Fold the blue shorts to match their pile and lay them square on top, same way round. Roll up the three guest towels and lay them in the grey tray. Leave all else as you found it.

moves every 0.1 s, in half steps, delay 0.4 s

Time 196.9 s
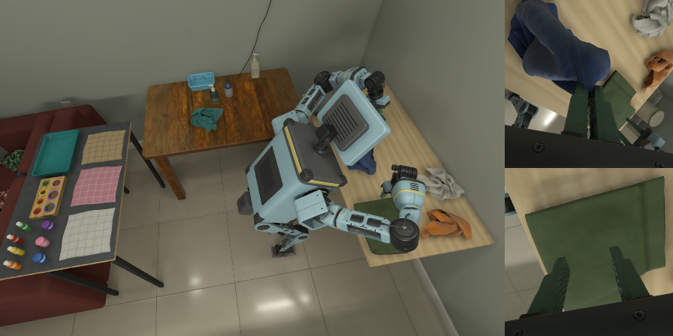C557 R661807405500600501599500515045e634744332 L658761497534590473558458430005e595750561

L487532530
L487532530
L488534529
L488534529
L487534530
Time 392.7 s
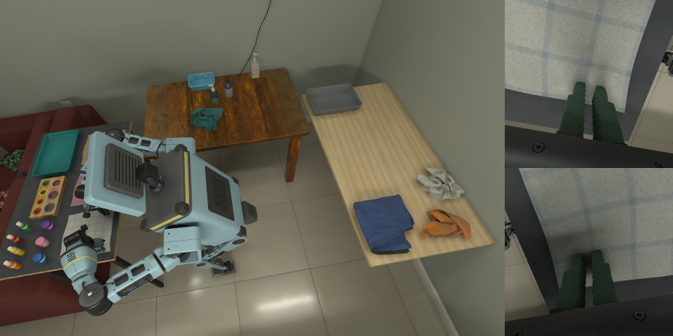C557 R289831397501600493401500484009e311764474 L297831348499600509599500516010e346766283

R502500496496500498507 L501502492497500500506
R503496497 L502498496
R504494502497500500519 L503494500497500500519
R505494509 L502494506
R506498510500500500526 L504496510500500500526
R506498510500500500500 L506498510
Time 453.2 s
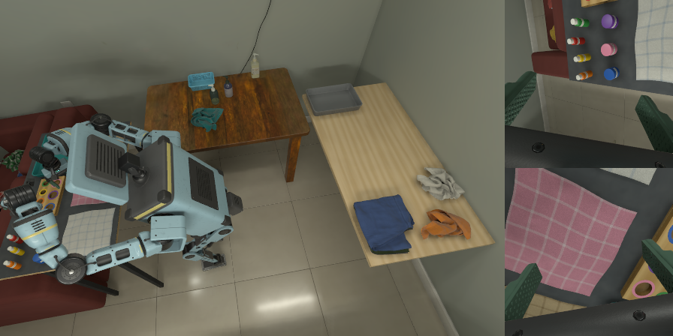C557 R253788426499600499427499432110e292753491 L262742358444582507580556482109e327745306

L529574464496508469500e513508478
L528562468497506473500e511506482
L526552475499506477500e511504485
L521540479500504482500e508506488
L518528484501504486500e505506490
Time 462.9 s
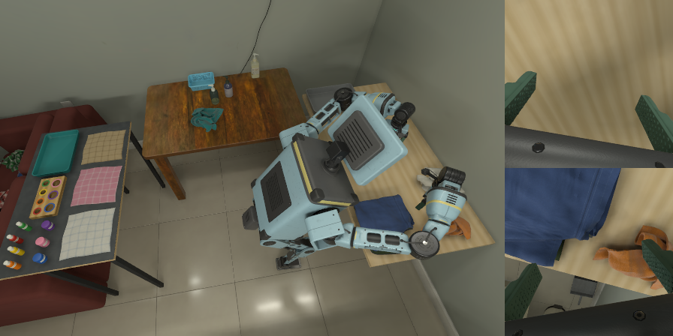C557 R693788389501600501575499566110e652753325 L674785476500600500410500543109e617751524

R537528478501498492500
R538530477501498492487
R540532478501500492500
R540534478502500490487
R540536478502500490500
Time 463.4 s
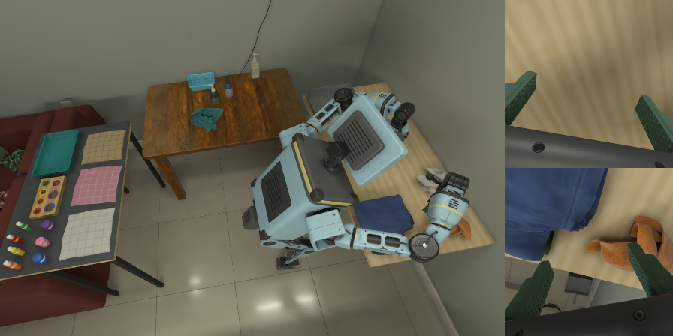C557 R701793384505600502575495566081e652755323 L674785476500600500410500543109e617751524

R538540480501500492486
R535542482501498492500
R534544484502498490487e499518490
R531544484e499516493
R528544486500500494490e500516494
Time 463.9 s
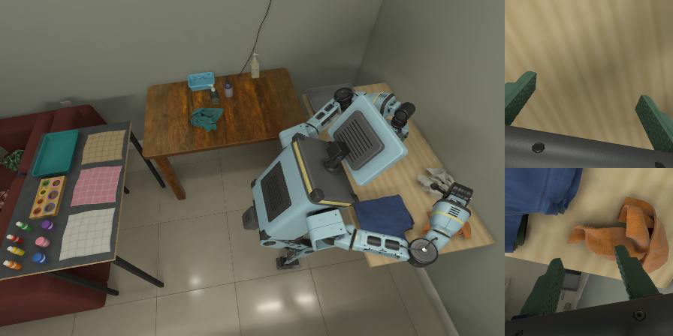C557 R712802378513599503574488566049e653761320 L673785476500600500410500543109e617751524

R523544490e500522500
R520542490501500499491e504526502
R517540493501500499500e500516500
R512550492499500501497
R513530497
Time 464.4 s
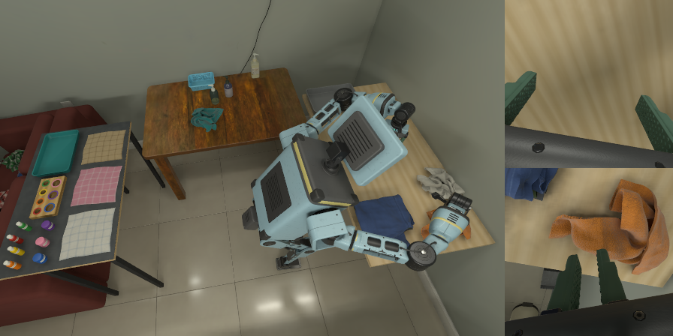C557 R720815374520598504572483567019e653766319 L673785476500600500410500543109e617751524

R507536496500500500500
R506518498
hold
R500500500
hold
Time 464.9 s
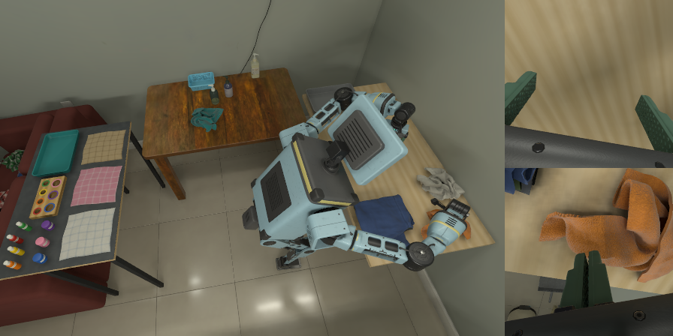C557 R724826372520598504572483567003e654772320 L673785476500600500410500543109e617750524

hold
R500504500
R500508500
R501512501
R501512501
R500510500
R500510500
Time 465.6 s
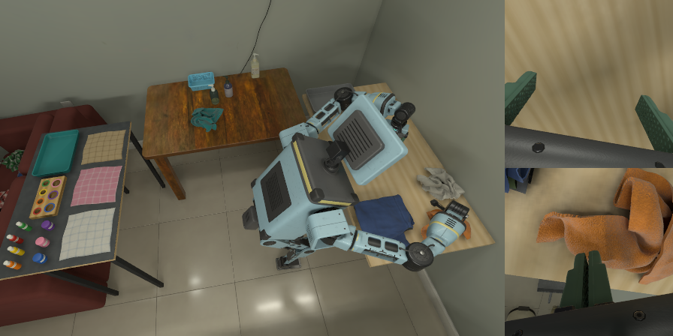C557 R725827372520598504572482567003e654773320 L673785476500600500410500543109e617750524

R500512500
R500512500
R500512500
R500510500
R500510500
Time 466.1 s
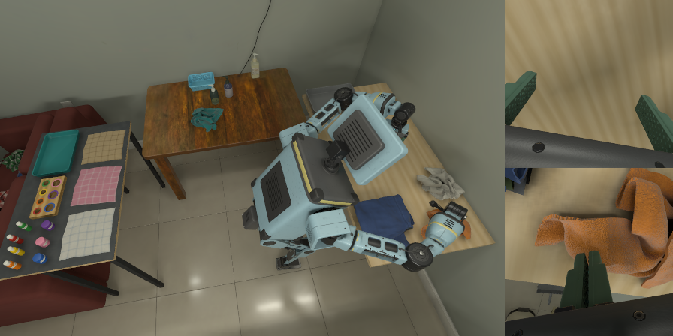C557 R725830372520598505572482567003e654775320 L673785476500600500410500543109e617750524

R501510501
R501512501
R500512500
R500512500
R500510500
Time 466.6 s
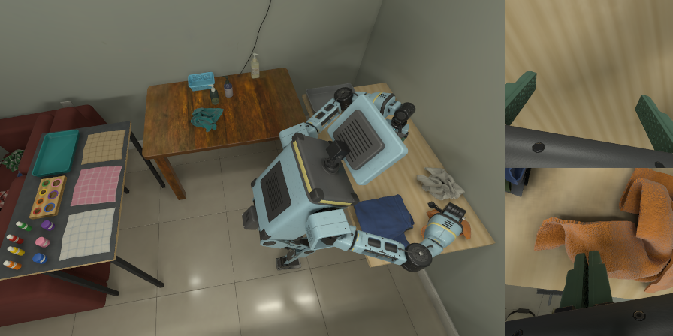C557 R725834372520598505572482567003e654776320 L673785476500600500410500543109e617750524

R500510500
R500512500
R500512500
R500510500
R500510500
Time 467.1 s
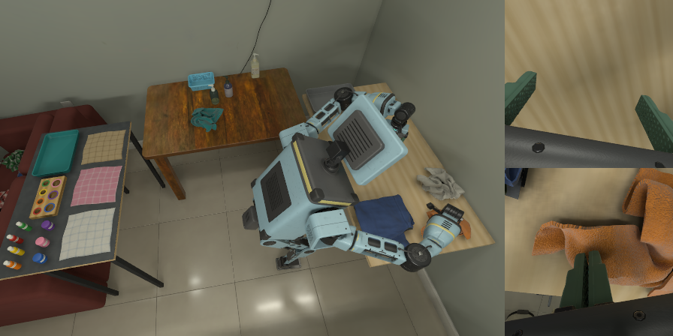C557 R725837372520598505572482567003e654778320 L673785476500600500410500543109e617750524

R500512500
R500512500
R500512500
R500512500
R503510500
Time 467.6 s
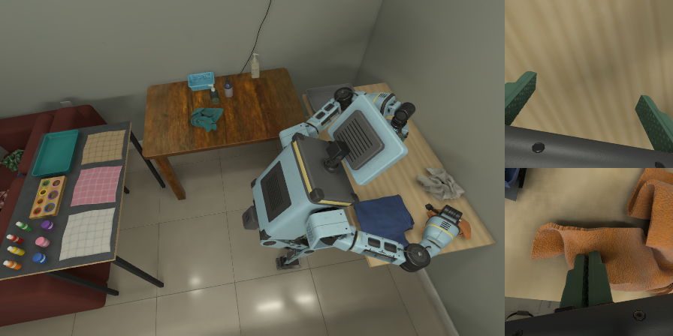C557 R725840372520598505572482567003e654779321 L673785476500600500410500543109e617750524

R503510500
R500512500
R500514500
R500500500
hold
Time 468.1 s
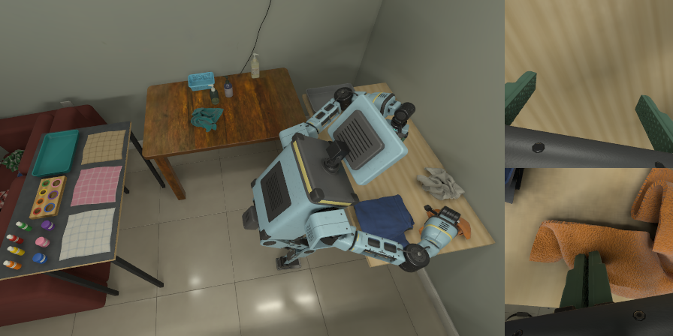C557 R725843372520598505572482567003e654781321 L673785476500600500410500543109e617750524

hold
hold
hold
hold
R497486500500502500506
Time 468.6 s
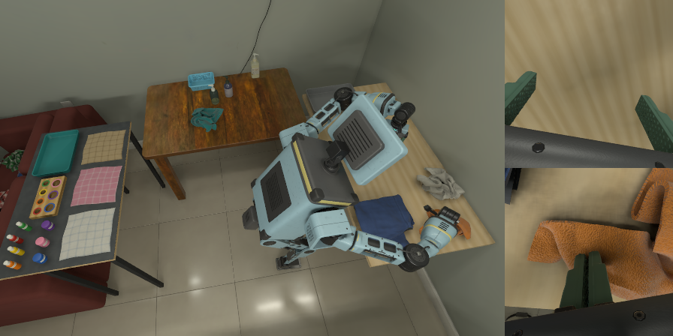C557 R725844373520598505572482567003e654782321 L673785476500600500410500543109e617750524

R494470500500502500509
R496460501
R496456501500500500506
R497454503
R497452503500500500511
R497450505500498500500
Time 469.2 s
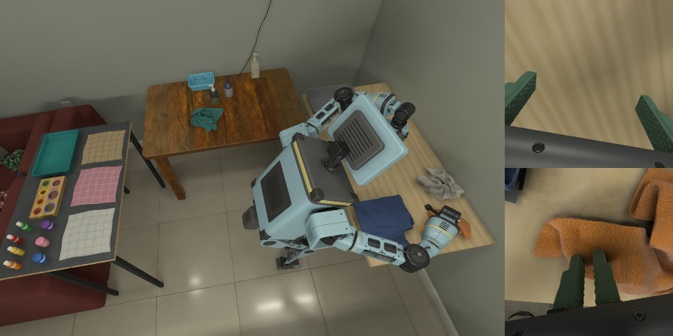C557 R724838373520598504573482566012e654779320 L673785476500600500410500543109e617750524

R498452507499496499520
R499452514499494499500e502472509
R499454520499492499525e503470513
R501454526497490497500
R501456531497490497522
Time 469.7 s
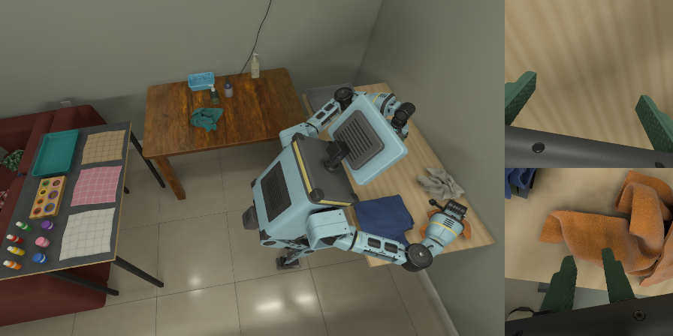C557 R723826373521598504572482567035e654775320 L673785476500600500410500543109e617750524

R502460536499492499500
R502462538499492499518
R502466538499492499500
R503470537499492499512
R505474536499494499500
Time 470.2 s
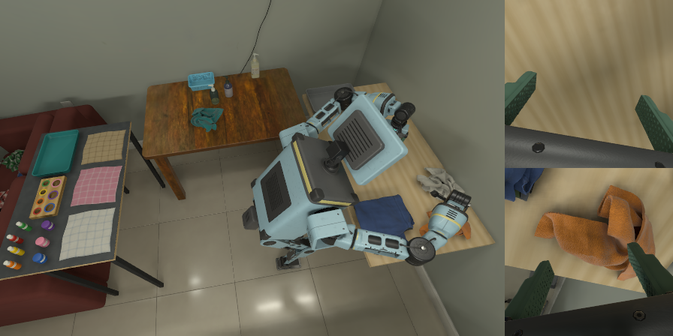C557 R724813381522597505565481573084e655767325 L673785476500600500410500543109e617750524

R504480531499494499500
R502488517
hold
hold
hold
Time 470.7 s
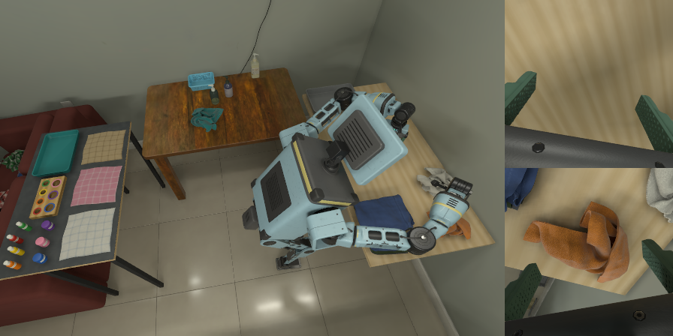C557 R724805390523597505560482578110e657764333 L673785476500600500410500543109e617750524

R502504514500500497500
R502508530500498497500
R502510538500498497500
R503510540500498497500
R504512544499498496500e501500531
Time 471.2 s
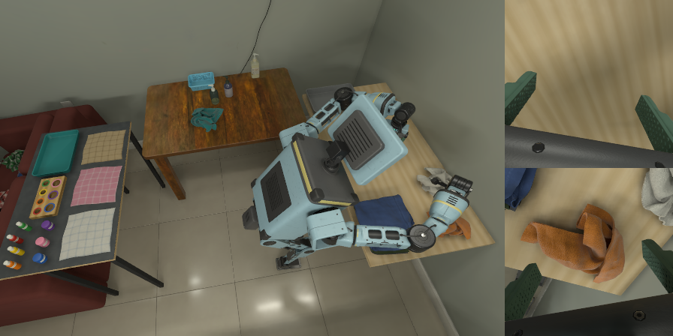C557 R725804392524597505559481578110e657763335 L673785476500600500410500543109e617750524

R504512547500498494500e502498533
R502512551500496494500
R502510554500496494500
R504510555
R505514554500498494500
